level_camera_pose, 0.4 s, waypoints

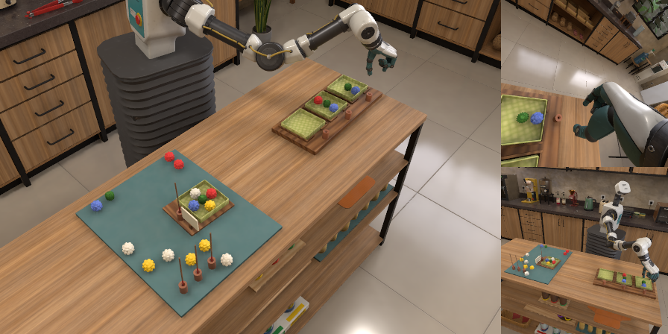R 443 932 1411, -1 100 0, 92 1 39, 27, tips 15 17 124, 15 76 125, 6 44 74, -10 41 66, -22 39 59. Base. Camera 1095, 0 71 71, 100 0 0
R611733603499600500592501539027t500500500i500500500m500500500r500500500l500500500 B500500500

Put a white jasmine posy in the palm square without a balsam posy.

R611733603500600500592500539027i500501500l500499500 B498499495
